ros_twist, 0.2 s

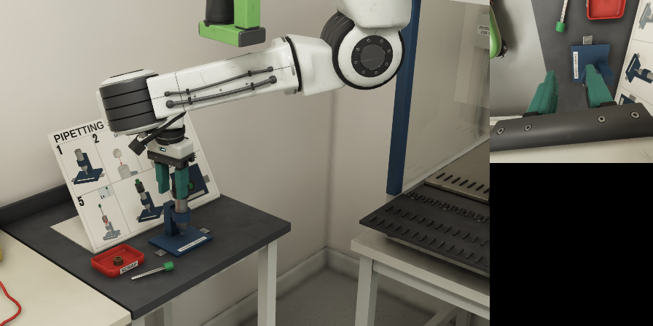R 789 61 181, 1 -2 -100, 97 25 0, 42. Base. Camera -357 832 840, 70 -60 -40, -65 -76 0

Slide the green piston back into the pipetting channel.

twist: {linear: {x: -0.041, y: 0.046, z: -0.065}, angular: {x: -0.02, y: -0.05, z: 2.09}}
gripper: {position: 0.042}
cmd_vel: {linear: {x: 0.000, y: 0.000}, angular: {z: 0.00}}
